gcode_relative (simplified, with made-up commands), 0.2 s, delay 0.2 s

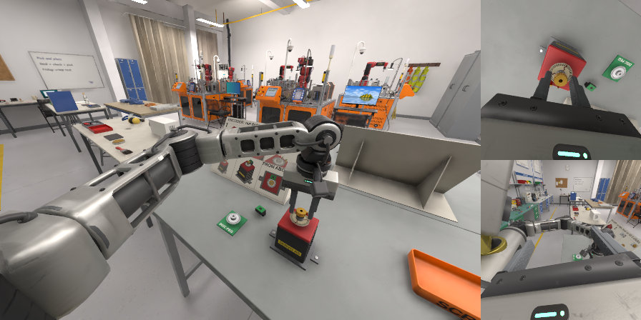R 270 -106 1299, 7 99 -7, 97 -5 24, 110. L 464 56 995, 0 0 -100, -4 100 0, 35. Base. Camera 120 44 1304, 77 43 -47, 49 -87 0

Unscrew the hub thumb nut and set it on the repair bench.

T2 G91 G1 X0.0 Y0.0 Z0.0 A0.0 B0.0 C-19.8 S35.3
